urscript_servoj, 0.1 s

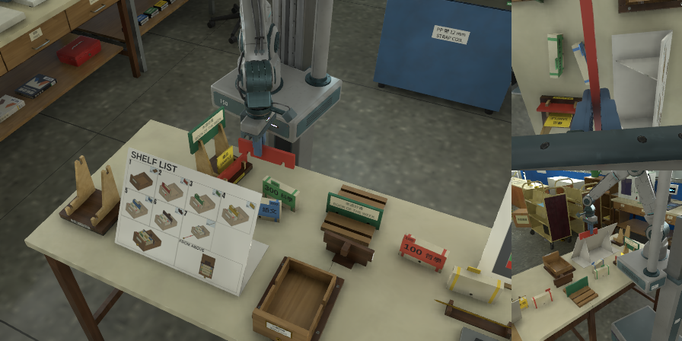R joints -24 19 16 111 -6 50 -58, 416 275 1079, 0 1 -100, 98 20 0, 8. Torso joints 596. Base. Camera 1182 871 1930, -57 -45 -69, -61 79 -2
servoj([-0.4263, 0.3272, 0.2720, 1.9426, -0.1062, 0.8796, -1.0193])
rq_move(236)
set_torso([0.596])
set_base([0.000, 0.000, 0.0000])

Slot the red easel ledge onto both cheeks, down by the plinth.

servoj([-0.3134, 0.3179, 0.2466, 1.9272, -0.0946, 0.9034, -1.1639])
rq_move(255)
